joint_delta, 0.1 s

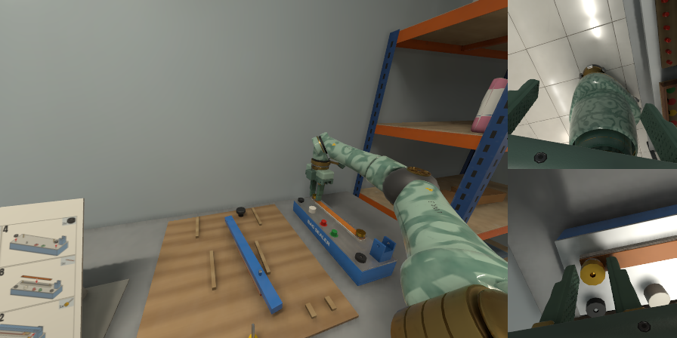R joints 132 80 -107 59 -131 120 -123, 466 -678 83, 1 0 -100, -87 50 -1, 31. L joints 57 97 -30 144 141 -114 117, 331 350 63, -7 -1 -100, 49 -87 -3, 110. Torso joints 153. Base. Head -46 20. Camera 222 -67 423, 65 -67 -35, -72 -70 0

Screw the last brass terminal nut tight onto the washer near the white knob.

R500501500501500500501469 B500500500
